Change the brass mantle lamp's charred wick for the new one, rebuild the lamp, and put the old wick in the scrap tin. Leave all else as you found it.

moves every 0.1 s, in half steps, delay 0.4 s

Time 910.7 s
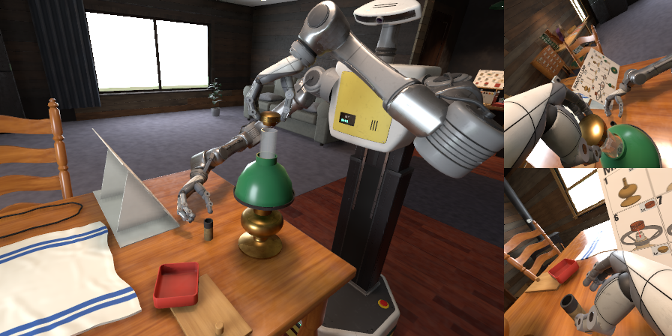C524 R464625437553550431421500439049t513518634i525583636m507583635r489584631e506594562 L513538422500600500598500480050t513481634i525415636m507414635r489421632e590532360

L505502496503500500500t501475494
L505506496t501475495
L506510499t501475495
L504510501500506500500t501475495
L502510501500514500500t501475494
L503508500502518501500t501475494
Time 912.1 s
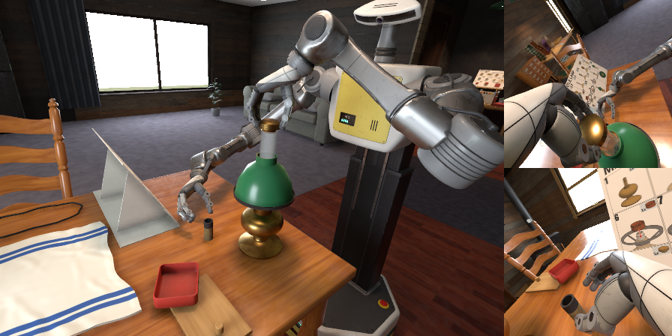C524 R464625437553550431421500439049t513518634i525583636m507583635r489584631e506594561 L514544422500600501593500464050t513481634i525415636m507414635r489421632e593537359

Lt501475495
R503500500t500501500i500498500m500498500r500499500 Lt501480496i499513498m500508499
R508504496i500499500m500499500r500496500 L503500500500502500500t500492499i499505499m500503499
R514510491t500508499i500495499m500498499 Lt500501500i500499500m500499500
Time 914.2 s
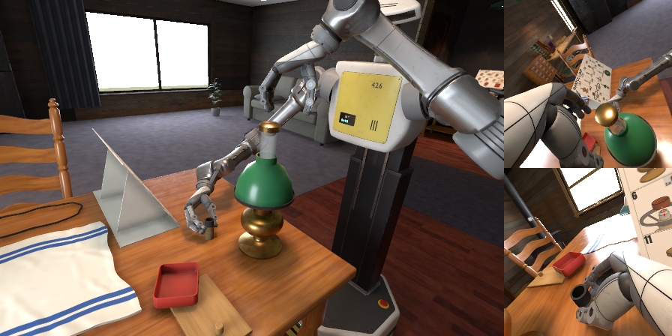C524 R471632429553550431421500439024t515529634i525568635m507569635r489565631e510599555 L524531408500600501595501468073t511494634i525405636m506405635r489404632e603529353

R502458497499486519500t502526491 L550516438498492499500e570516492
R504460495500480524500t502526491i497483494 L533520457e550512496
R505464494500478527500t502526491 L519522477500498497500
R506470492501480526500t502526491 L509514491
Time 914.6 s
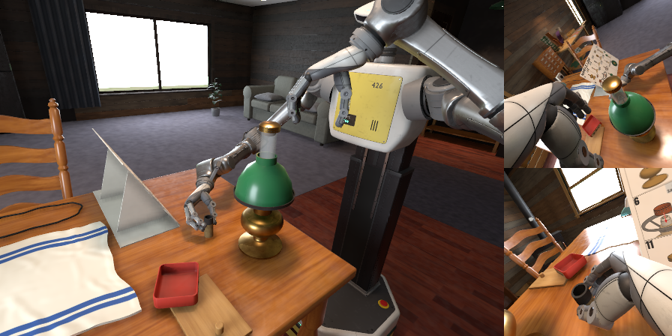C524 R471628429553551432421499438022t515531634i525568636m507570635r488564631e509599556 L538533391499600500597501477073t511494634i525405636m506405635r489404632e624531347

R507474490501482523500t502526491 L504504498500498500500
R507476490502482521500t502526491
R508480489502482521500t502526491
R512482484501482523500t502526491
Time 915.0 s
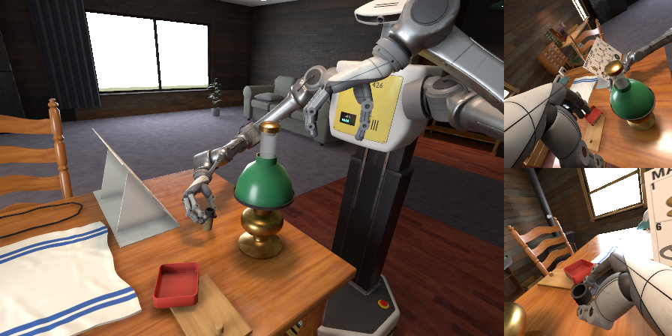C524 R471621428552560439432485428022t515531634i525568636m507570635r488564631e503593556 L545538383500600500598500480073t511494634i525405636m506405635r489404632e636534346

R511482481500480524500t502526491
R512480479500478527500t502526491
R514480478500476530500t502526491
R515480476502476531500t502526491
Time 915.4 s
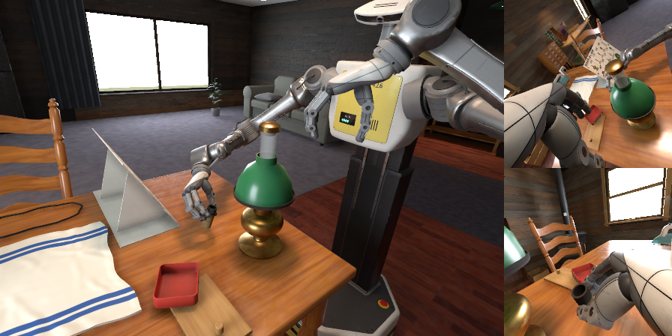C524 R473617425549569446445477420022t515531634i525568636m507570635r488564631e499588554 L545538382500600500598500481073t511494634i525405636m506405635r489404632e637535346

R516478475500476530500t502526491
R516476475500478527500t502526491
R516478477501482526500t502526491m499491496
R514482481501486518500t502526491
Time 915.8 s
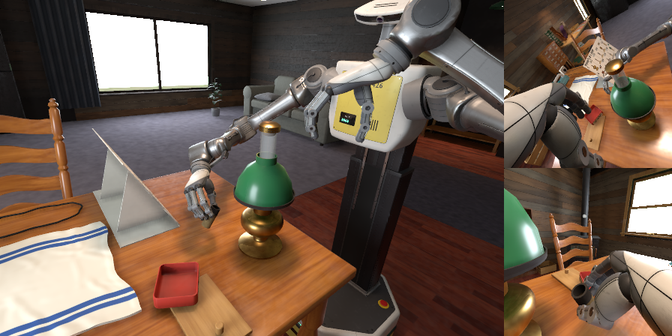C524 R475614421542578453464467413022t515531634i525568636m507570635r488564631e495584549 L545538382500600500598500481073t511494634i525405636m506405635r489404632e637535346

R512486484499490512500t502526491
R506492492t502526491
R504494498500498503500t502526491
Rt502526491
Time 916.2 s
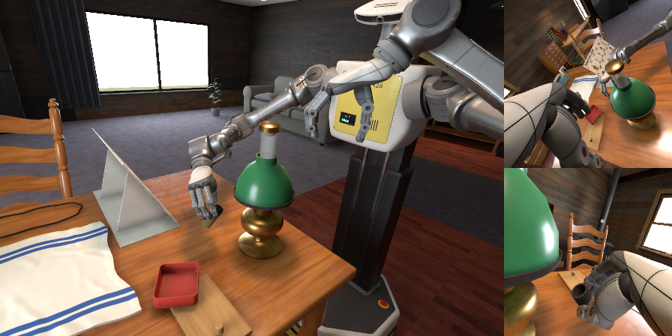C524 R477610416532586459484463409022t515531634i525568636m507570635r488564631e491580544 L545538382500600500598500481073t511494634i525405636m506405635r489404632e637535346

R502498501500500500500t502526491
Rt502526491r500499500
Rt502526491
R500498503t502526491 L500500503
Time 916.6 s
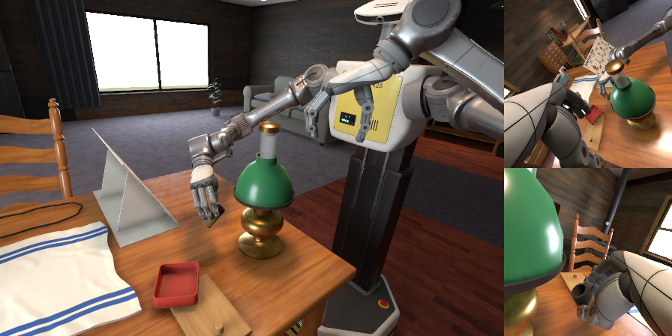C524 R478609414530587461489462408022t515531634i525568636m506570635r488564631e490579541 L545538382500600500598500480073t511494634i525405636m506405635r489404632e637535346

Rt502526491r500496498 L499500504
Rt501526491m500492497
R502498504t501526491
Rt501526491
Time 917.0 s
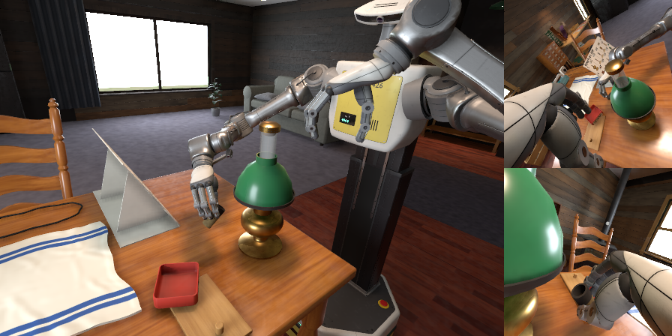C524 R478609414531587460489462408022t515531634i525568636m506570635r488564632e490579541 L545538382500600500598500481073t511494634i525405636m506405635r489404632e637535346

Rt501526491r501498499
Rt501526491 B503502500
Rt501526491 B511506500
Rt501526491 B524513500
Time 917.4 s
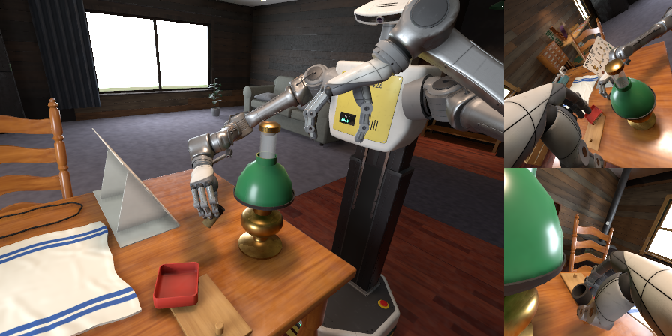C524 R478609414531587460489462408022t515531634i525568636m507570635r488562631e490579541 L544538383500600500598500481073t511494634i525405636m506405635r489404632e637535346

Rt501526491r500499500 L499502494 B535519500
Rt501526491 B541522500
Rt501526491 B540522500
Rt501526491r500498499 B534518500
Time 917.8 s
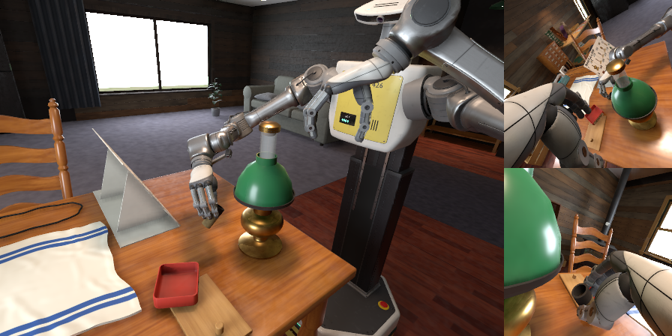C524 R477609412530586460489462408022t515531634i525568636m507570635r489562630e489579540 L544537381499600500598500481073t511494634i525405636m506405635r489404632e636535345

R506492509t501526491m499491497 B523512500
Rt501526491
Rt501526491r500499500
Rt501526491
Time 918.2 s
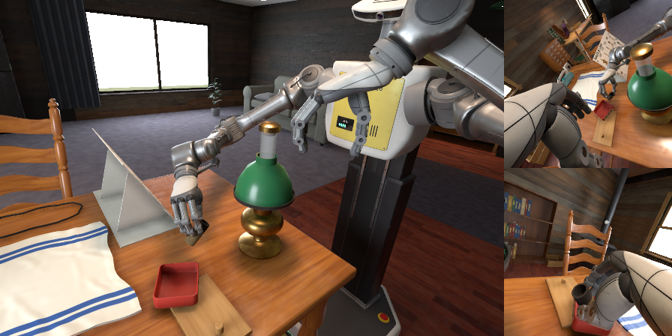C524 R469610393531587461489463408022t515531634i525568636m507570635r489562631e482579523 L535539362500600501598500481073t511494634i525405636m506405635r489404632e629535328

Rt501526491
Rt501526491m500491496
Rt501526491
Rt501526491
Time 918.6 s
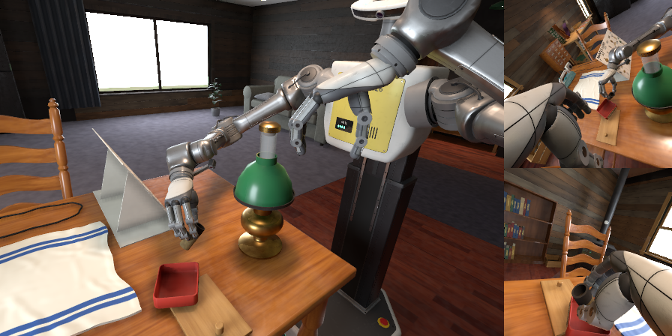C524 R468609391530587460489462408022t515531634i525568636m506570635r489562630e479579518 L534537359500600500598500480073t511494634i525405636m506405635r489404632e626535322

Rt501526491
Rt501526491
Rt501526491
Rt500526491
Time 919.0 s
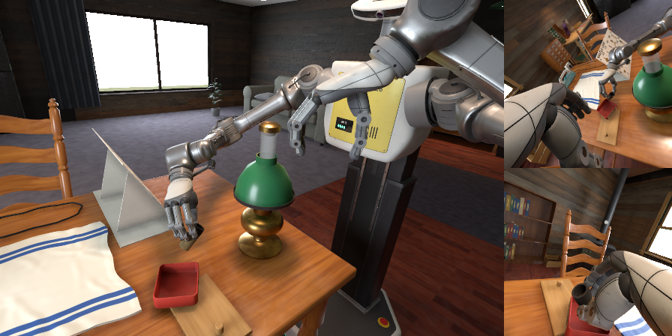C524 R467609390531587461489462408022t515531634i525568636m506570635r489562631e479579517 L533538358500600500598500481073t511494634i525405636m506405635r489404632e626535323

R500500497500498503500t500526491
R498500493500494507500t500526491
R495502486501490513500t500526491
R493504480500486520500t500526491
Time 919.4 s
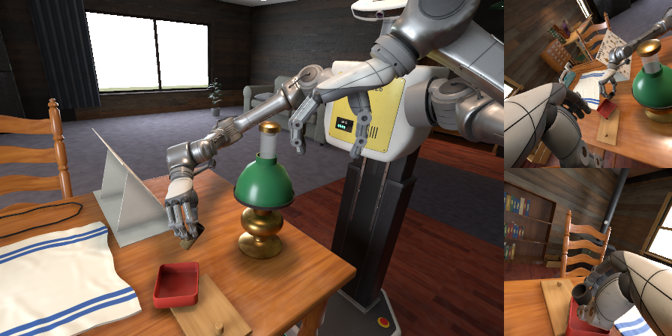C524 R467609391531587460489462408022t515531634i525568636m506570635r489562631e479579518 L534538359500600500598500481073t511494634i525405636m506405635r489404632e626535323

R492504477501482526500t500526491
R490504476502478528500t500526491
R492504477500476530500t500526491
R493504480500476530500t500526491
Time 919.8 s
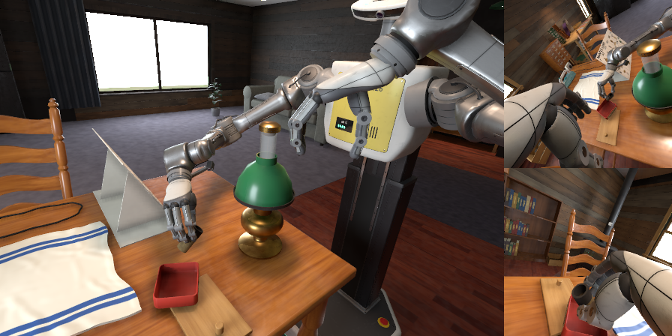C524 R466610388527589462496462408022t515531634i525568636m506569635r489562631e478578515 L534538359500600500598500481073t511494634i525405636m506405635r489404632e626535323

R493504483500476530500t500526491
R494504481502476531500t500526491
R496504482500478530500t500526491
R495502484502480528500t500526491
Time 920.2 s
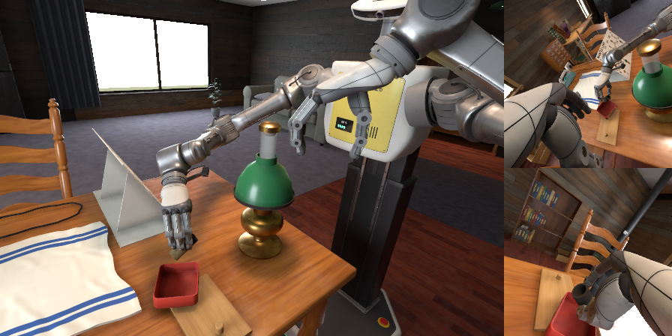C524 R464612383514593466519463409022t515531634i525568636m506569635r489562631e476575507 L534538359500600500598500481073t511494634i525405636m506405635r489404632e626535323

R495504486501482526500t500526491
R497504488499484522500t500526491
R499506492500486520500t500526491
R498506493501486518500t500526491
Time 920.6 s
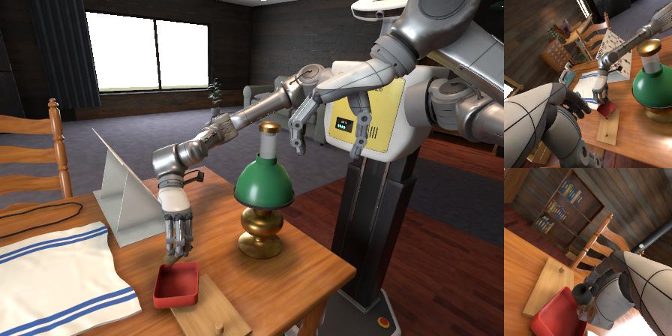C524 R462613379499594467541470414022t515531634i525568636m506569635r489562631e475571501 L534538359500600500598500481073t511494634i525405636m506405635r489404632e626535323

R499508494501486518500t500526491
R499512494500486517500t499526491
R501516496500484520500t499526491
R500518497501482523500t499526491
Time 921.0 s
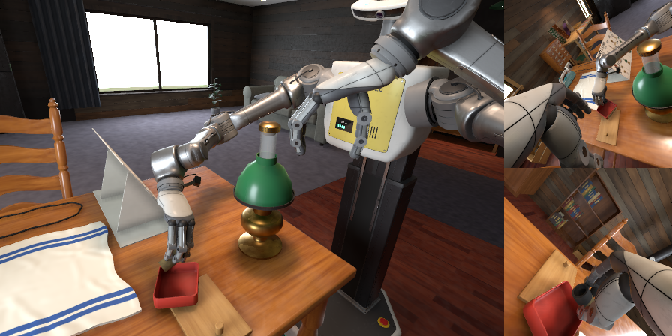C524 R460615376489594467553477419022t515531634i525568636m506569635r489562631e475569496 L534538359500600500598500481073t511494634i525405636m506405635r489404632e626535323

R501520498501480526500t499526491
R501524498500482524500t499526491
R503522500500486520500t499526491
R502518501501490513500t499526491
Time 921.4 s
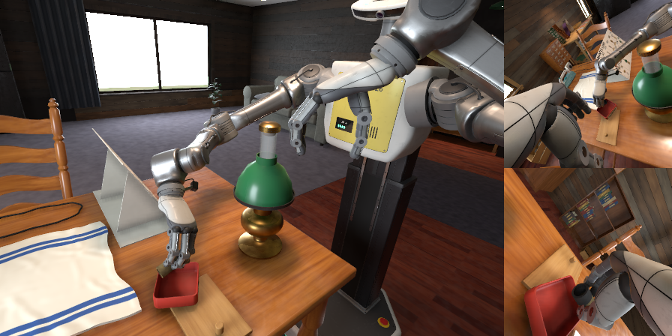C524 R460618375479591465566487426022t515531634i525568636m506569635r489562631e475569493 L534538359500600500598500481073t511494634i525405636m506405635r489404632e626535323

R503510502501494508500t499526491
Rt499526491
R500498503t499526491
Rt499526491
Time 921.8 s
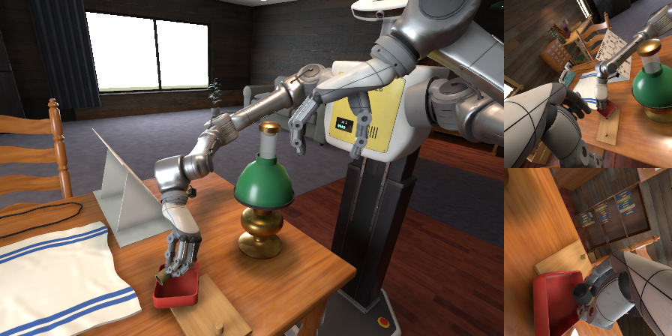C524 R459623374470587462576498435022t515531634i525568636m506569635r489562631e476569492 L534538359500600500598500481073t511494634i525405636m506405635r489404632e626535323

R500498503t499526491
Rt499526491
Rt499526491
R503502502t499526491
R505506504498498499500t499526491
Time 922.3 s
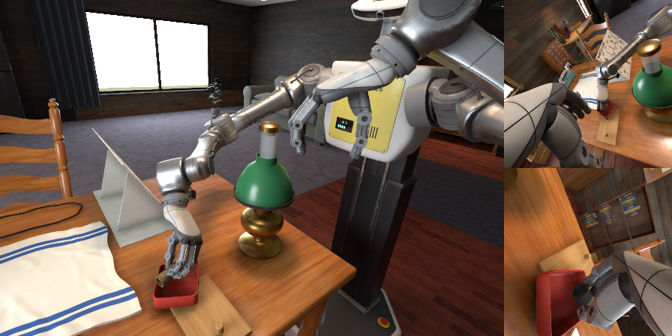C524 R459624374468587462577500436022t515531634i525568636m506569635r489562631e476570491 L534538359500600500598500481073t511494634i525405636m506405635r489404632e626535323

R505508504t499526491
R502508504t499526491
R500510503t499526491
R500510503t498526491
R502510501t498526491
R503510502t498526491
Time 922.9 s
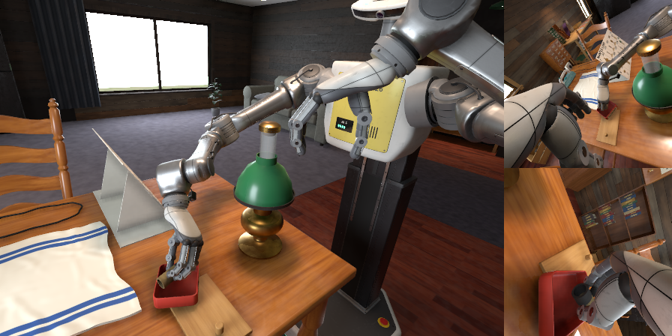C524 R460625374469587461577500437022t515531634i525568636m506569635r489562631e476570491 L534538359500600500598500481073t511494634i525405636m506405635r489404632e626535323

R502510504t498526491
R500510503t498526491m500490495
R500510503t498526491
R500510503t498526491
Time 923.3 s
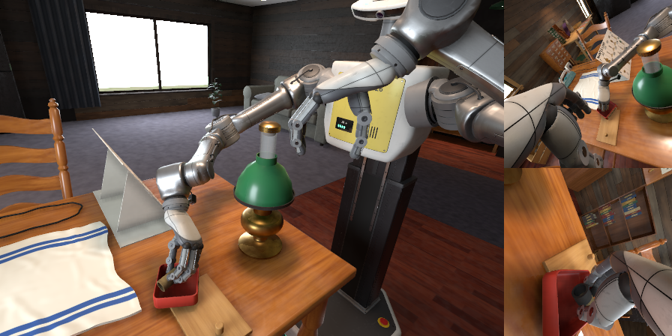C524 R459628374469587461577499437022t515531634i525568636m506569635r489562631e477571491 L534538359500600500598500481073t511494634i525405636m506405635r489404632e626535323

R503508502t498526491m500491496
R503508502t498526491
R502510501t498526491
R500510503t498526491
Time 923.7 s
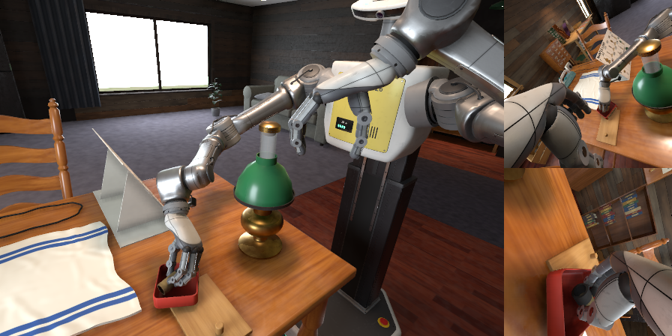C524 R459630374469587461577500437022t515531634i525568636m507569635r489562631e478573491 L534538359500600500598500481073t511494634i525405636m506405635r489404632e626535323

R500508503t498526491
R500508503t498526491
R500510503t498526491
R500512503t498526491r500499500
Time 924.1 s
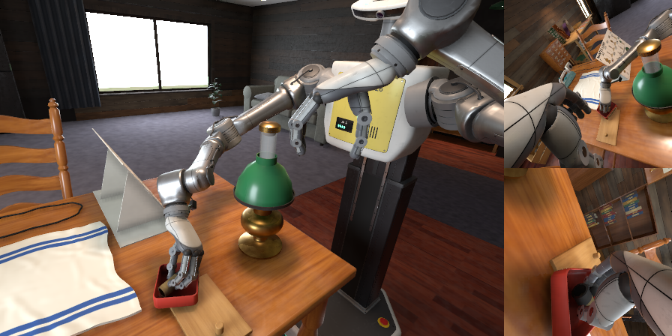C524 R460633374469587461577499437022t515531634i525568635m507569635r489562631e479574490 L534538359500600500598500481073t511494634i525405636m506405635r489404632e626535323

Rt498526491
R499498502t498526491
Rt498526491
Rt498526491
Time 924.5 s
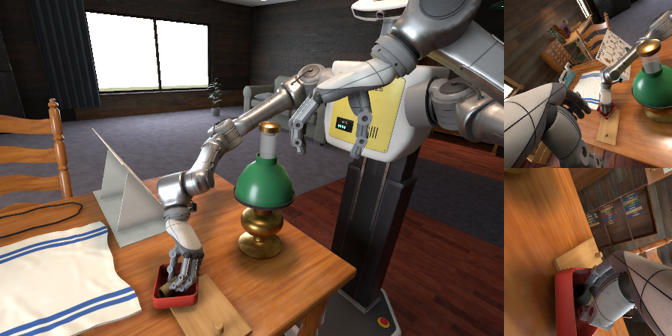C524 R460634374469587461577499437022t515531634i525568636m507569635r489564631e479574490 L534538359500600500598500481073t511494634i525405636m506405635r489404632e626535323

Rt498526491
Rt498526491
Rt498526491
Rt498513496i499492497m500496498r500499500
